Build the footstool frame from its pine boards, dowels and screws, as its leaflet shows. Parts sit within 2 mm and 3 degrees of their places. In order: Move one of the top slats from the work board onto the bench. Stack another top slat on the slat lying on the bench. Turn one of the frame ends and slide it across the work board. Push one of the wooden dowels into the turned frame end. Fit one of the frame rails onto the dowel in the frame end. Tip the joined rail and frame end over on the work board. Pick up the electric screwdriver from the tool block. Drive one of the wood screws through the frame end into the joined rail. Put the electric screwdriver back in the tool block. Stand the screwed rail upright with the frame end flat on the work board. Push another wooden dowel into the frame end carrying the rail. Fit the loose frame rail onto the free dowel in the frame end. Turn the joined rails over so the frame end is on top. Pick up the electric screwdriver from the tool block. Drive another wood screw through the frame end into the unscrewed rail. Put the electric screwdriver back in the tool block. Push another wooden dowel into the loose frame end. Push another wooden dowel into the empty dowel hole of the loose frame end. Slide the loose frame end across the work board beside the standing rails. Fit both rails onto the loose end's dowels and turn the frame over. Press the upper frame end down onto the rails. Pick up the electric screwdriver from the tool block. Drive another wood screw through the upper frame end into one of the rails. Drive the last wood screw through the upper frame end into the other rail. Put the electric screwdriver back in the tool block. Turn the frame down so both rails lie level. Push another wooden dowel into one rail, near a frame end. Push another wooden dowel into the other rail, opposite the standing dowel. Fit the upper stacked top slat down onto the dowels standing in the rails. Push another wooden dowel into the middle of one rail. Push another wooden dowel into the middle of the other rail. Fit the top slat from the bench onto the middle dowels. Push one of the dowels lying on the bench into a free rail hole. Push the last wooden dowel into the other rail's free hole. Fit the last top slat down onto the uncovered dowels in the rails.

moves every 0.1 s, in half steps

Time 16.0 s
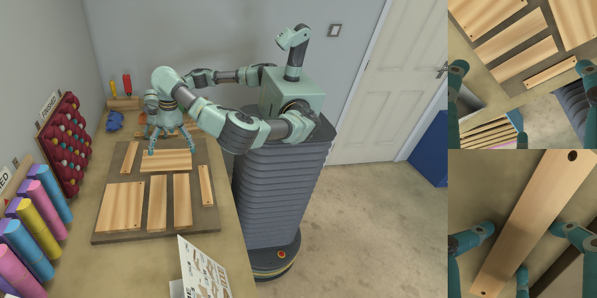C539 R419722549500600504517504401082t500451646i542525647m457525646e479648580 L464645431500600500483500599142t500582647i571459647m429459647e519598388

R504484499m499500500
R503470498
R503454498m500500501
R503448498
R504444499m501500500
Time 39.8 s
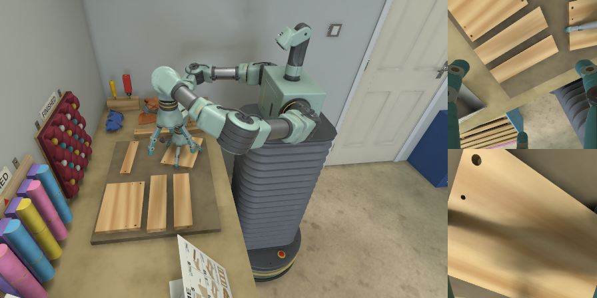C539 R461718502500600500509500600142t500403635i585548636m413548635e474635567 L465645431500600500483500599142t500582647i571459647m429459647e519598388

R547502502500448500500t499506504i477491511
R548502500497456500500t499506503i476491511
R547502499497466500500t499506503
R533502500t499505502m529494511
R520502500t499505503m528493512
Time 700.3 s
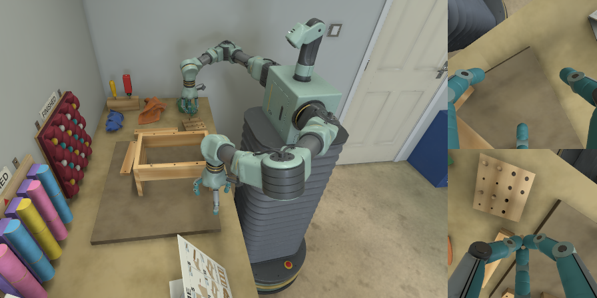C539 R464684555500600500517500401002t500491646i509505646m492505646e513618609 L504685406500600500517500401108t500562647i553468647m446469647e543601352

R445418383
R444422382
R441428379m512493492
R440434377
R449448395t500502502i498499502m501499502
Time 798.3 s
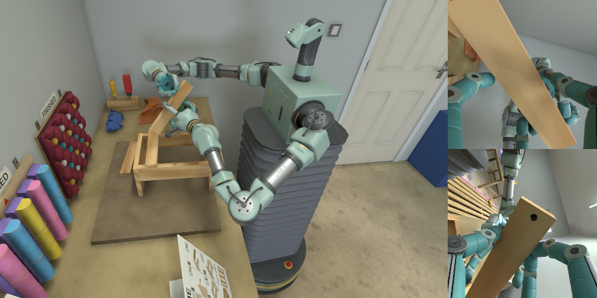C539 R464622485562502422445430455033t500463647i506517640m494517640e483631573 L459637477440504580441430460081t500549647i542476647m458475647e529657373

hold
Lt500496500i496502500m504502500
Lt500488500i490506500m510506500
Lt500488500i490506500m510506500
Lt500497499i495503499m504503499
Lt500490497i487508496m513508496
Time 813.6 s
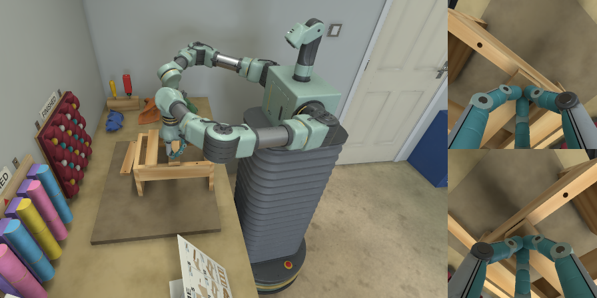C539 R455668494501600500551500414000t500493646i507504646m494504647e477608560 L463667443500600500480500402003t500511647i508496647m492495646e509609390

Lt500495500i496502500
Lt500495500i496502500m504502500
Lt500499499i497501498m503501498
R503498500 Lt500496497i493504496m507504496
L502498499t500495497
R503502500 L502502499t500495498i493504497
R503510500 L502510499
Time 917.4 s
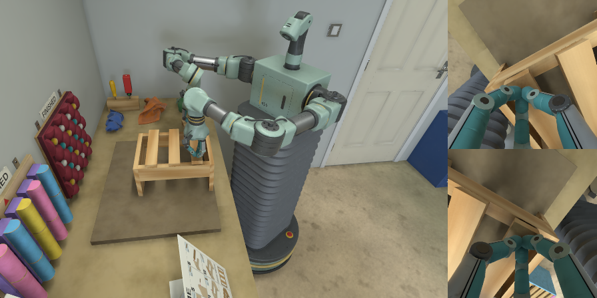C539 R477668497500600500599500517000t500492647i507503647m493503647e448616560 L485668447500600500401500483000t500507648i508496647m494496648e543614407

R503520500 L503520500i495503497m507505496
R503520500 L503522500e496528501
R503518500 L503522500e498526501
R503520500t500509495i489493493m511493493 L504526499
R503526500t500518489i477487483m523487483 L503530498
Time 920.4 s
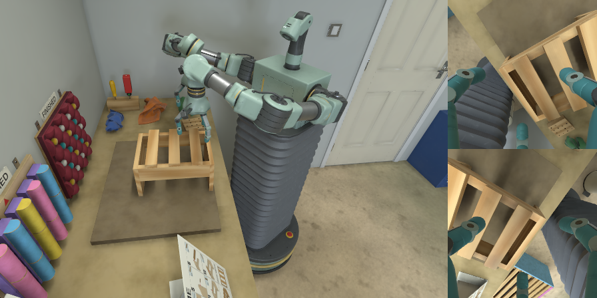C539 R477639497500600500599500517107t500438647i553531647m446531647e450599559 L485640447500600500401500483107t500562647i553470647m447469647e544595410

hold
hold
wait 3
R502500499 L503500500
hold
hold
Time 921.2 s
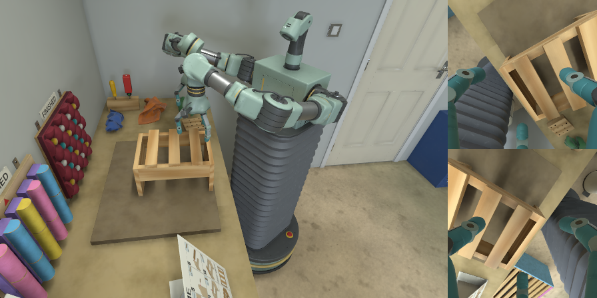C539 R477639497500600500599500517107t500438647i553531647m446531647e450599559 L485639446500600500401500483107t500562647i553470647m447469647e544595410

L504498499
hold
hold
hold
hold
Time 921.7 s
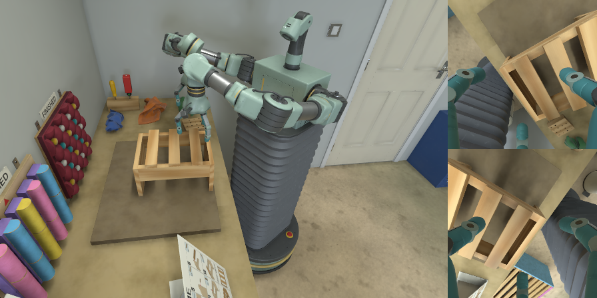C539 R477639497500600500599500517107t500438647i553531647m446531647e450599559 L485639446500600500401500483107t500562647i553470647m447469647e544595410

hold
hold
hold
hold
hold
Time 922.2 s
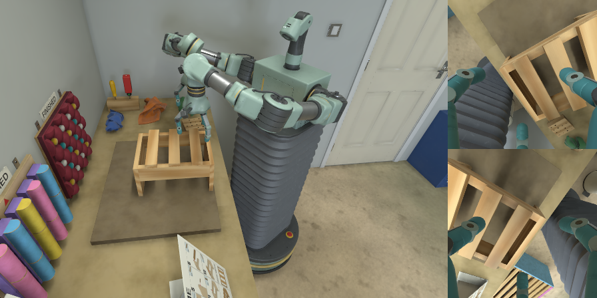C539 R477639497500600500599500517107t500438647i553531647m446531647e450599559 L485639446500600500401500483107t500562647i553470647m447469647e544595410

done
